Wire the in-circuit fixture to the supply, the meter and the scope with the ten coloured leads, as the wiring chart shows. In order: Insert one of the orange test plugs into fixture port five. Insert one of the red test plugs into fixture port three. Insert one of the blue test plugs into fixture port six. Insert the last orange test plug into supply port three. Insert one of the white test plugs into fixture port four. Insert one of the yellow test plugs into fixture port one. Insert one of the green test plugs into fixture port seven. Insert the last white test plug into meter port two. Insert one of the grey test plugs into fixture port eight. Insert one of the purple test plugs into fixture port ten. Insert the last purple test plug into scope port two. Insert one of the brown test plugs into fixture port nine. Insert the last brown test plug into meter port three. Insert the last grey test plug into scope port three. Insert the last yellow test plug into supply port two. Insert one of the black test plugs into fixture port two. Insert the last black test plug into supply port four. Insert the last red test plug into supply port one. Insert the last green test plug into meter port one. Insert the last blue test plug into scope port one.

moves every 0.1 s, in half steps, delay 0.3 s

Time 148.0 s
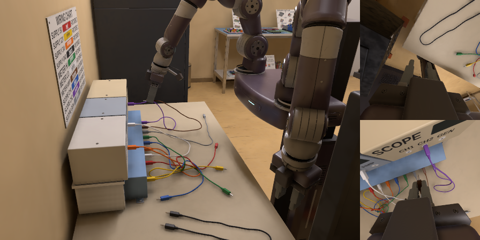C525 R464608525471596500495499600011e522499537 L562615387507598519443488582032e569498409

R488520429496488501500
R476522451498492501500
R470520473
R468516488
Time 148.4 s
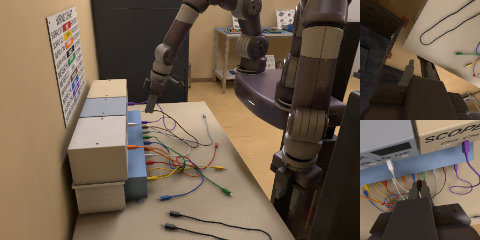C525 R464612506471596496484499599011e520503527 L562615387507598519443488582032e569498409

R476508496
R485500500
R496498501
hold
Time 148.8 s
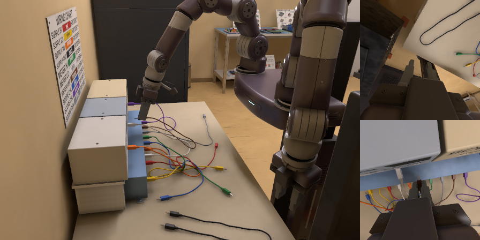C525 R457615502471596495483500599011e515508524 L562615387507598519443488582032e569498409

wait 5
R501498504
hold
hold
hold
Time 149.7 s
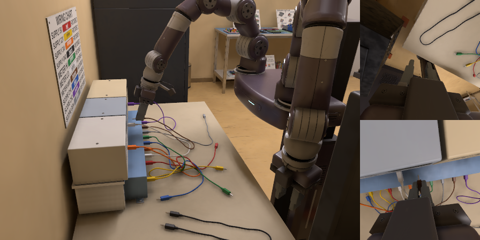C525 R457615502471596495483500599011e515509524 L562615387507598519443488582032e569498409

R495500504499498502500
R487500504498496507500
R484500502
R487500499
R487498497
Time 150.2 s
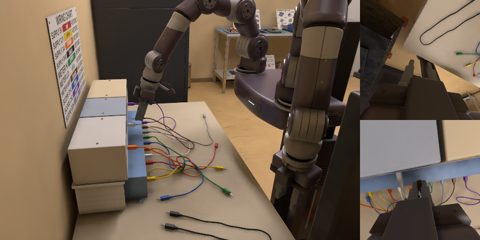C525 R455616502469595494482500598011e515509525 L562615387507598519443488582032e569498409

R485498498
R485498500
R484498500
R479498500
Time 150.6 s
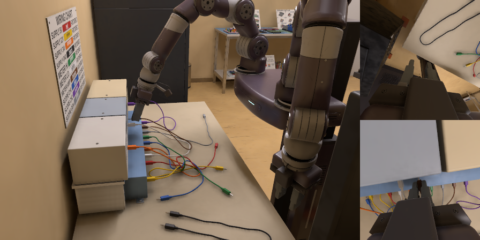C525 R452616501469595494481500598011e513511525 L562615387507598519443488582032e569498409

R477498500
R477498498
R475498499
hold
